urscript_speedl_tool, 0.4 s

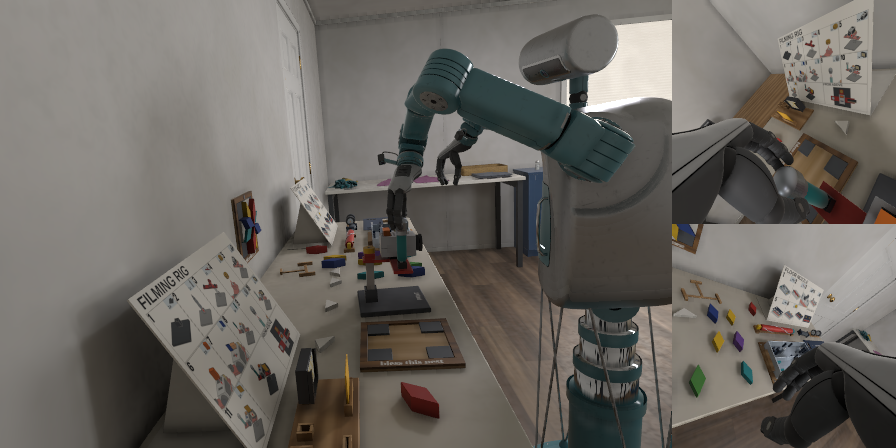R 355 168 1417, 0 100 0, -54 0 84, 31, tips 15 24 124, 24 69 126, 7 70 125. L 136 211 1030, -3 100 0, 36 1 93, 42, tips 15 -18 124, 24 -75 126, 7 -75 125. Base. Camera 454, -2 19 98, 100 8 0

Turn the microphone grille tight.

speedl(in_tool([0.000, 0.000, 0.000, 0.00, 0.00, 0.00]), a=5) # right
rq_move(172) # right
set_thumb([0.000, 0.000, 0.000]) # right
set_index([0.000, 0.000, 0.000]) # right
set_middle([0.000, 0.000, 0.000]) # right
speedl(in_tool([0.000, 0.000, -0.001, 0.01, 0.01, -0.03]), a=5) # left
rq_move(151) # left
set_thumb([0.000, -0.005, 0.001]) # left
set_index([0.000, 0.009, 0.000]) # left
set_middle([0.000, 0.006, 0.000]) # left
set_base([0.000, 0.000, 0.000])
